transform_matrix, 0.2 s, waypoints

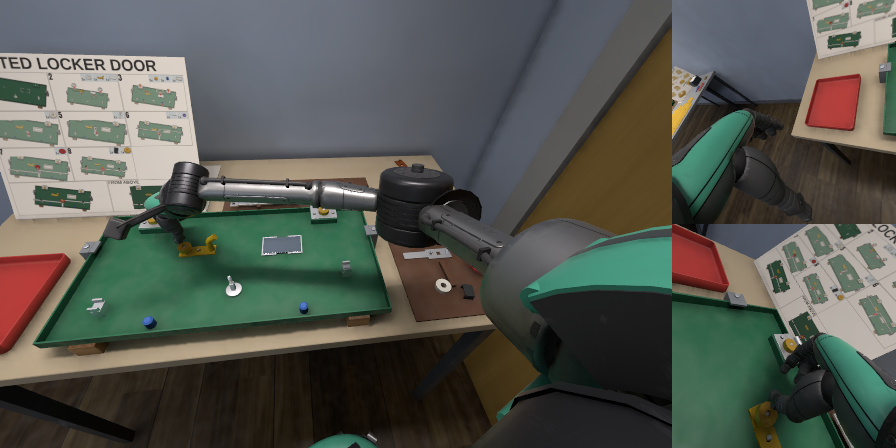R 622 42 58, 13 5 -99, 91 39 14, 13, tips 17 30 123, 15 73 126, 6 43 74, -10 40 66, -21 39 59. L 399 399 260, 1 -1 -100, -94 -34 -1, 96, tips 15 12 123, 21 -106 124, 4 -106 125, -13 -107 122, -28 -104 102. Base. Head -30 40. Camera 118 -41 498, 60 -38 -70, -49 -87 5
right matrix: -0.390 0.911 0.132 0.622 0.921 0.386 0.053 0.042 -0.003 0.142 -0.990 0.058; gripper: 0.013; thumb: 0.017 0.030 0.123; index: 0.015 0.073 0.126; middle: 0.006 0.043 0.074; ring: -0.010 0.040 0.066; little: -0.021 0.039 0.059
left matrix: 0.343 -0.939 0.008 0.399 -0.939 -0.343 -0.006 0.399 0.009 -0.006 -1.000 0.260; gripper: 0.096; thumb: 0.015 0.012 0.123; index: 0.021 -0.106 0.124; middle: 0.004 -0.106 0.125; ring: -0.013 -0.107 0.122; little: -0.028 -0.104 0.102
base: 0.000 0.000 0.000
head: -0.518 0.692

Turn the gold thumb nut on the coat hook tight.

right matrix: -0.392 0.911 0.131 0.617 0.920 0.388 0.052 0.031 -0.004 0.141 -0.990 0.056; gripper: 0.018; thumb: 0.011 0.024 0.124; index: 0.015 0.072 0.126; little: -0.021 0.039 0.060
left matrix: 0.343 -0.939 0.008 0.399 -0.939 -0.343 -0.006 0.399 0.008 -0.006 -1.000 0.260
head: -0.517 0.691
